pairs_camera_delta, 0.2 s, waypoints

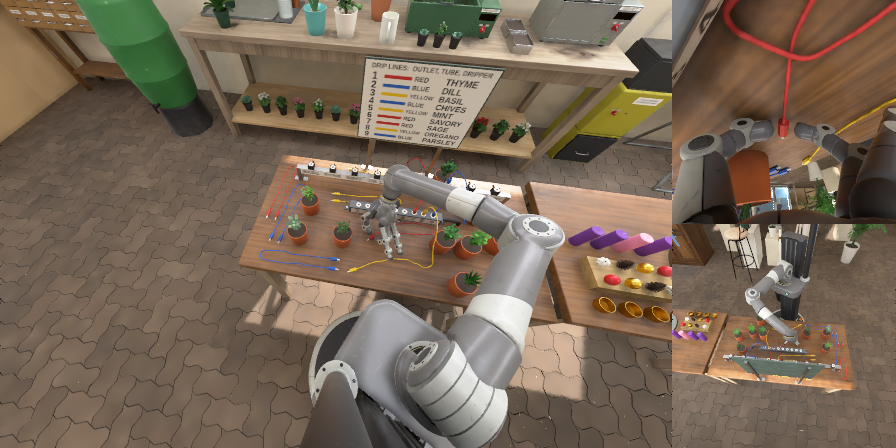R 154 53 944, -20 76 62, 59 60 -54, 24, tips 0 -25 158, 30 125 157, 0 23 160, -30 125 157. Base. Head 35 61. Camera 860, 0 -49 -87

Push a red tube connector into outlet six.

rotation rx=+0.0 ry=+0.3 rz=+0.4 grip=-13 thumb thumb_x=+0 thumb_y=+6 thumb_z=+0 index index_x=+0 index_y=+0 index_z=+0 middle middle_x=+0 middle_y=-8 middle_z=+0 ring ring_x=+0 ring_y=+0 ring_z=+0 | base forward=+0 left=+0 turn_left=+0.0
